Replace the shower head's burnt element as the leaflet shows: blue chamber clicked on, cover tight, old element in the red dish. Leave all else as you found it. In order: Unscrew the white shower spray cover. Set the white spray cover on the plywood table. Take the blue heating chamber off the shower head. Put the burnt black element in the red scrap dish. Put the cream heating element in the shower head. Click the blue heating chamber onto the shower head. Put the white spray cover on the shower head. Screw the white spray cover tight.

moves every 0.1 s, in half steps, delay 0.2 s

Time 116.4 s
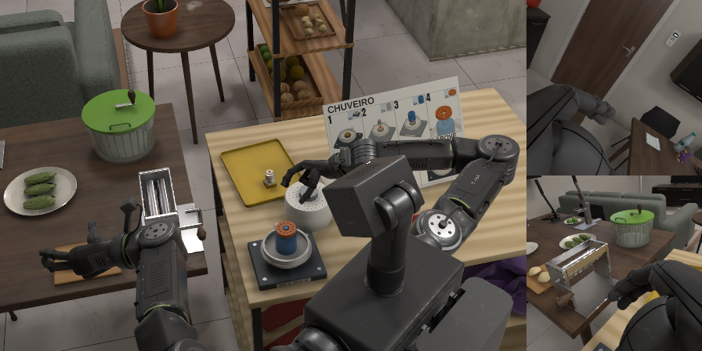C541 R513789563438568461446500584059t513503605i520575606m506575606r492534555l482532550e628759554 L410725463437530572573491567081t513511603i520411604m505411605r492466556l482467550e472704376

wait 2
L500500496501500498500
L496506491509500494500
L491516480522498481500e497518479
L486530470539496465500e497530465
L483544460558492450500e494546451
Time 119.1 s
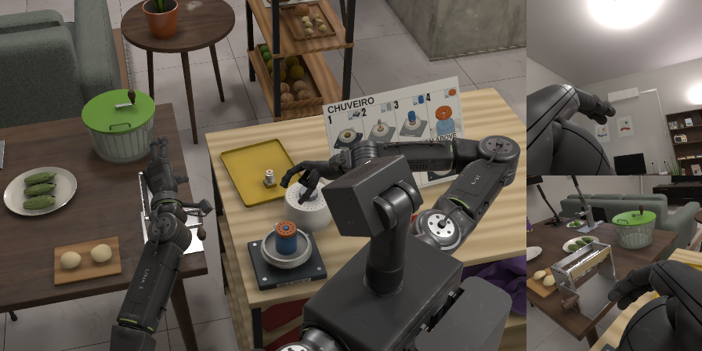C541 R512789563437567460446500584059t513503605i520575606m506575606r492534555l482532550e628760553 L458745545525539589557568454081t513511603i520411604m506411605r492466556l482467550e438769432

L668596534431504456500e548420607
L633588511438498470500e546430584
L596574498449494484500e540446564
L565554492463494491500e531458544
L538532493478496498500
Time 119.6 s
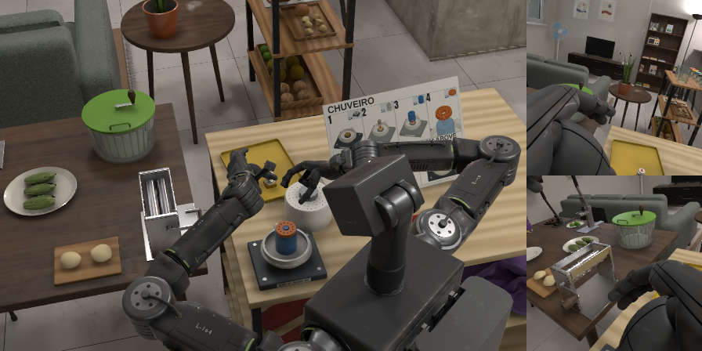C541 R513789563437567460446500584059t513503605i520575606m506575606r492534555l482532550e628760553 L497765556551559562571511431081t513511603i520411604m506411605r492466556l482467550e447754454

hold
L505502496496500500500
hold
hold
hold
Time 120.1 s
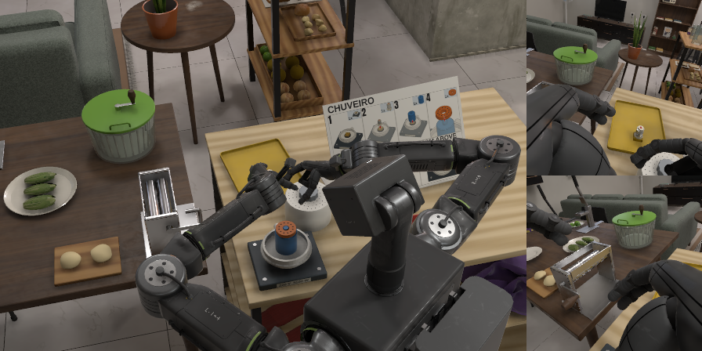C541 R513789563437567460446500584059t513503605i520575606m506575606r492534555l482532550e628760554 L503771556551566555573500432081t513511603i520411604m506411605r492466556l482467550e450750457

hold
hold
L502498494
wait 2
L500498496
hold
